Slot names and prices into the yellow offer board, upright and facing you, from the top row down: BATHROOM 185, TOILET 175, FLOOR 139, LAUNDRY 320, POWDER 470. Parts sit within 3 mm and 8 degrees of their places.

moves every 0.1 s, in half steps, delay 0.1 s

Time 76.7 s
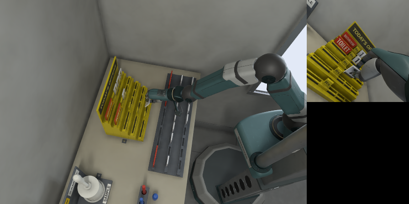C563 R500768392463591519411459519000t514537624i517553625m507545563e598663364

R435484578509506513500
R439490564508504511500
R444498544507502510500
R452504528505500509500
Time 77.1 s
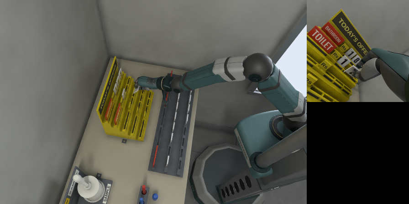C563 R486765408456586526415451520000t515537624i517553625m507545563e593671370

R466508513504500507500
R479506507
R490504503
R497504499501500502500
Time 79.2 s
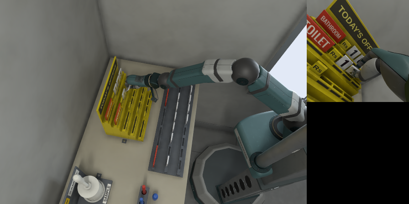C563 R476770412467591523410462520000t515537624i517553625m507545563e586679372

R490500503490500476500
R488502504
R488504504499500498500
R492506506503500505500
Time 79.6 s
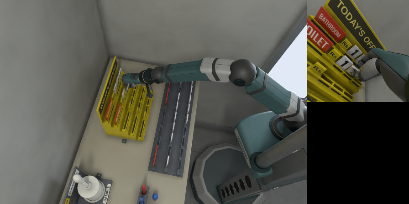C563 R474770412479596518406475522000t515537624i517553625m507545563e585682373

R497506511504502507500
R500504509501502506500
R500502504
R500500500501500502500
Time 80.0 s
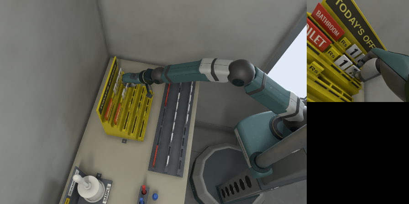C563 R473771414475595519407471523000t515537624i517553625m507545563e584683373

hold
hold
R500504504501500502500
R498508505502500504500
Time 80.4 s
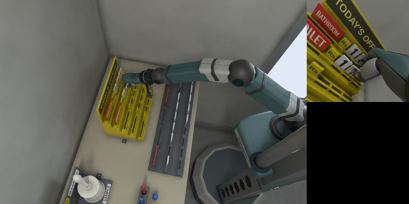C563 R473771414475595520407471523000t515537624i517553625m507545563e584683373

R498510505
R497508504t503507498i500493498
Rt501502499i500497499
R500500500t500499500i500501500
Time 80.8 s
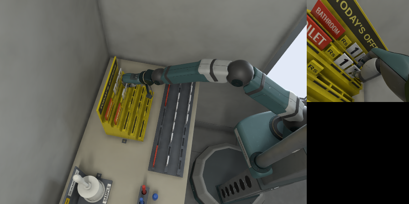C563 R472772414474594521407469522000t516538624i516554626m507545563e584684374

R500498500t500497500i500503500
R500496500t500495500i500505500
Rt500491500i499510499m500499505
R503494501t500495501i499508500m500499504
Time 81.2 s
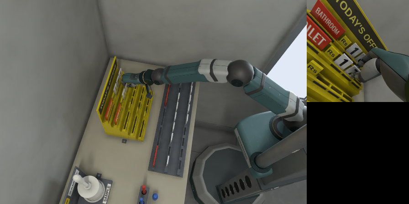C563 R472772414474594521407469522003t515533624i516558625m507545563e584684374

R503484501i499505500m500499507
R504472500
R526464502502500499500m499501504
R553468506503502496500m499500502
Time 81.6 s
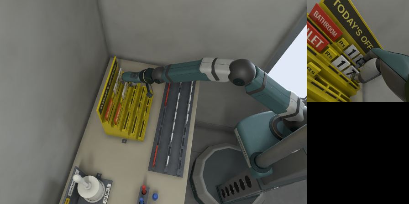C563 R473768414474594521408469522010t515529625i515565625m507544570e585683373

R581492511503502494500m500500502
R600518513505502493500m500500502
R610534514504504491500m500500502
R612536515504504491500m500500502
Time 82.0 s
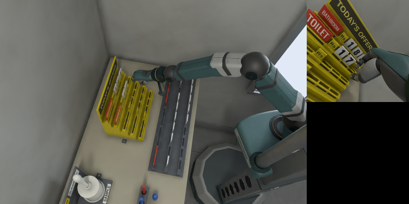C563 R490768416477594524407472523010t515529625i515565625m506544573e592672373

R614536514504504491500
R613536517504504491500
R610536516504506491500
R611536518503506489500
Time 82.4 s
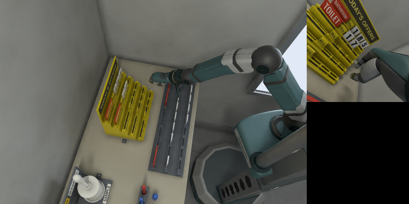C563 R513775419483595528406476525010t515529625i515565625m506544574e600665374

R613534517503506489500
R613534517503508489500
R613534517504508491500
R611536518504508491500
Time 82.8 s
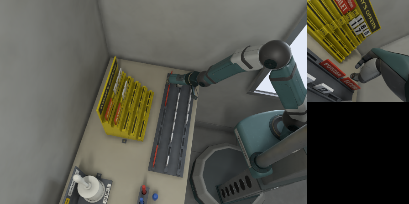C563 R536782422491595530406482529010t515529625i515565625m506544574e606661376

R603536515502508492500
R592536515502508490500
R573536513501508493500
R556532511501506493500
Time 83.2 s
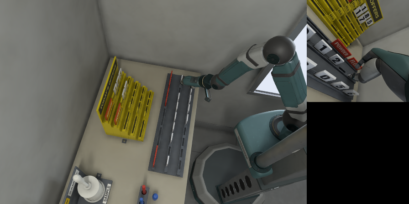C563 R556790425498594533407486534010t515529625i515565625m506544574e610660380

R538524507
R522516504
R511508503
hold
